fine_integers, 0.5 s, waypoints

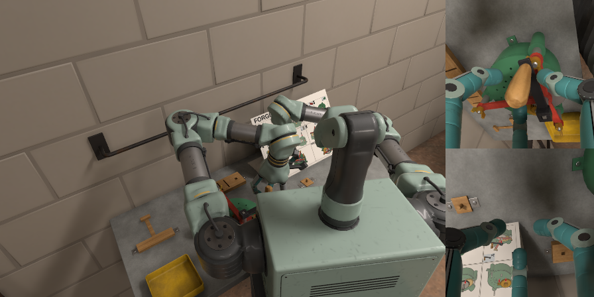R 518 -18 168, 0 0 -100, 23 97 0, 36, tips 0 -26 147, 22 13 147, -22 13 147. L 362 59 194, 16 14 -98, -81 -55 -21, 45, tips 0 30 147, 26 -15 147, -26 -15 146. Base. Camera -305 191 876, 81 0 -59, -7 -99 -10
51773,-1819,16754,-3611,-31198,59,3592,0,-2616,14665,2224,1321,14678,-2234,1300,14673,36236,5906,19388,-26008,13665,-1123,4459,0,3032,14676,2635,-1493,14677,-2642,-1478,14617,0,0,0

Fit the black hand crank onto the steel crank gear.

51773,-1837,16756,-3610,-31200,74,3613,0,-2619,14684,2255,1341,14689,-2207,1333,14681,36153,5865,22926,-26009,13664,-1121,4500,0,3064,14614,2640,-1461,14628,-2572,-1445,14630,3,25,-3
